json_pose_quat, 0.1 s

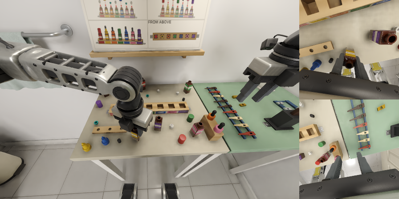R 350 -319 173, 0 0 -100, 0 -100 0, 42. L 299 49 55, 0 0 -100, -42 -91 0, 28. Base. Head 0 45. Camera 121 0 394, 71 0 -71, 0 -100 0
{"right": {"position": [0.350, -0.319, 0.173], "rotation": [0.000, -1.000, 0.000, 0.000], "gripper": 0.042}, "left": {"position": [0.299, 0.049, 0.055], "rotation": [0.002, 0.977, -0.214, 0.000], "gripper": 0.028}, "base": [0.000, 0.000, 0.000], "head": [-0.003, 0.785]}

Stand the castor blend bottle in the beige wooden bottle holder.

{"right": {"position": [0.349, -0.319, 0.172]}, "left": {"gripper": 0.000}, "base": [0.000, 0.000, -0.001]}
